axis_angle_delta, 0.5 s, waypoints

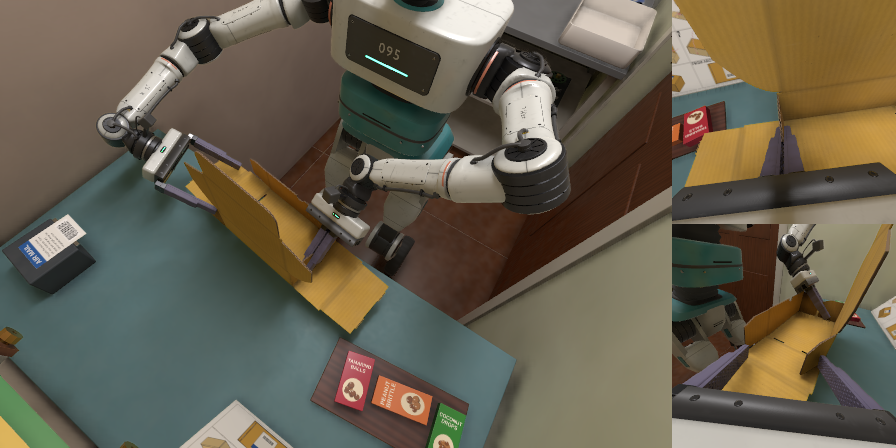R 469 -220 92, -29 86 -42, 95 32 0, 128. L 524 66 75, 74 -8 -66, -11 -99 0, 2. Base. Camera 733 247 794, -42 -23 -88, -57 82 6

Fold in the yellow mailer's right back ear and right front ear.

right position: -4.1 0.9 -0.3; rotation: -0.05 0.22 -0.97 1.8; gripper: 12.8
left position: 0.1 0.0 0.1; rotation: -0.20 -0.15 0.97 0.7; gripper: 0.0
base: 0.0 0.0 0.0
